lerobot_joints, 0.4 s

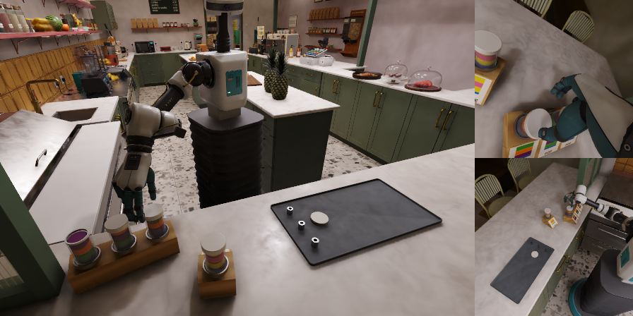R joints 20 56 101 32 -90 44, 468 -552 185, 0 0 -100, 76 -65 0, 68, tips 15 5 125, 23 89 125, 7 89 126, -10 41 66, -22 39 59. Torso joints 429. Base. Camera 995 -622 580, -73 49 -48, 57 82 -2
{"j1.pos": 20.3, "j2.pos": 56.1, "j3.pos": 100.6, "j4.pos": 32.0, "j5.pos": -90.0, "j6.pos": 43.5, "grip.pos": 71, "thumb_x.pos": 14.9, "thumb_y.pos": 5.3, "thumb_z.pos": 124.9, "index_x.pos": 23.4, "index_y.pos": 88.7, "index_z.pos": 125.4, "middle_x.pos": 6.7, "middle_y.pos": 88.6, "middle_z.pos": 125.7, "ring_x.pos": -9.9, "ring_y.pos": 40.7, "ring_z.pos": 65.7, "little_x.pos": -21.5, "little_y.pos": 38.8, "little_z.pos": 59.5, "t1.pos": 428.9, "forward.pos": 0.0, "left.pos": 0.0, "turn_left.pos": 0.0}

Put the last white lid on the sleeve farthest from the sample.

{"j1.pos": 21.1, "j2.pos": 46.8, "j3.pos": 108.7, "j4.pos": 31.7, "j5.pos": -92.3, "j6.pos": 32.1, "grip.pos": 71, "thumb_x.pos": 14.3, "thumb_y.pos": 5.6, "thumb_z.pos": 124.9, "index_x.pos": 23.8, "index_y.pos": 89.4, "index_z.pos": 125.8, "middle_x.pos": 6.8, "middle_y.pos": 88.4, "middle_z.pos": 125.7, "ring_x.pos": -9.9, "ring_y.pos": 40.7, "ring_z.pos": 65.3, "little_x.pos": -21.5, "little_y.pos": 38.9, "little_z.pos": 59.5, "t1.pos": 428.9, "forward.pos": 0.1, "left.pos": -0.1, "turn_left.pos": 0.0}
